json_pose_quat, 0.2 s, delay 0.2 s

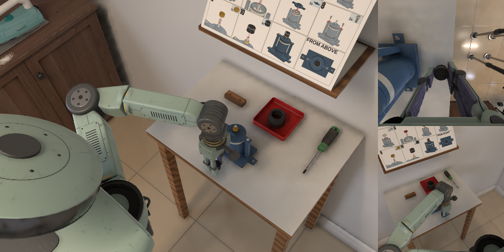R 563 0 46, 0 0 -100, -100 0 0, 29. Base. Camera 140 -396 1064, 38 45 -81, 66 -74 -10
{"arm": {"position": [0.563, 0.000, 0.046], "rotation": [0.003, -0.708, 0.706, 0.000], "gripper": 0.029}, "base": [0.000, 0.000, 0.000]}

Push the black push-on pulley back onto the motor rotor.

{"arm": {"position": [0.577, 0.000, 0.087], "gripper": 0.000}}
